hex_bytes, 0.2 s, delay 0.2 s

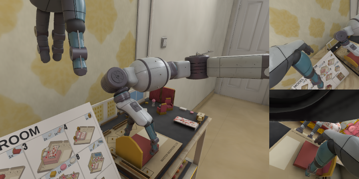R 39 403 550, 3 100 2, 76 -1 -65, 117, tips 21 -10 153, 30 125 155, 6 128 155. L -133 59 326, 0 100 0, 65 0 -76, 119, tips 22 14 152, 30 -130 154, 6 -130 154. Base. Camera 1287, 2 34 94, 100 -5 0

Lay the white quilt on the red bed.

90A7C17BC7DE7ECB711288008008008008008008007A1803800800800800800800000800800800800800800800800800800800800
